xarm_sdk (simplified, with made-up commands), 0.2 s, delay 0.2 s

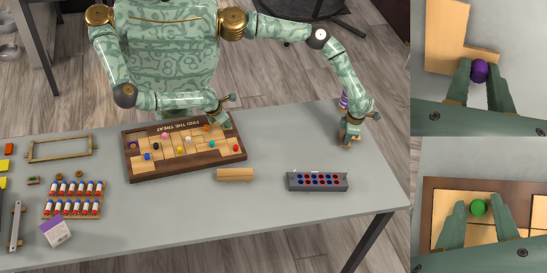R 198 235 923, -25 41 -88, 85 52 0, 30. L 257 717 897, 0 0 -100, 99 -16 0, 20. Base. Camera 1363 161 2195, -65 -1 -76, -2 100 1
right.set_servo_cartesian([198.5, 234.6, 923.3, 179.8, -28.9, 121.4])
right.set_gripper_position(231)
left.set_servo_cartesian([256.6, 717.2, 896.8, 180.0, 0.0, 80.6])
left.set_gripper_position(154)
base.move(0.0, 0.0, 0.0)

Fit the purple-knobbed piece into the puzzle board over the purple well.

right.set_servo_cartesian([219.8, 207.6, 978.8, 179.8, -27.3, 121.3])
right.set_gripper_position(850)
left.set_servo_cartesian([268.5, 669.7, 956.1, 179.9, 0.1, 82.1])
left.set_gripper_position(1)
base.move(0.0, -0.1, 0.0)
